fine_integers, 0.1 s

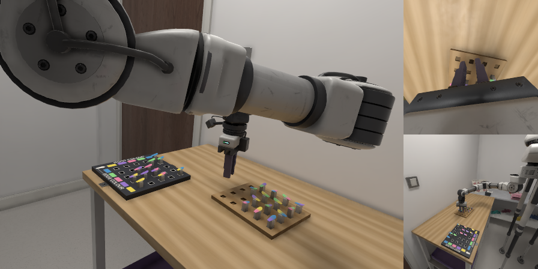R 705 196 73, 0 0 -100, 92 40 0, 22. Base. Camera 163 -272 382, 64 72 -27, 76 -64 9
70532,19642,7349,17152,26278,-16,2163,0,0,0

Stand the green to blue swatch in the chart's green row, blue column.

73788,15192,7245,20767,23482,-37,2163,-11,-23,-2
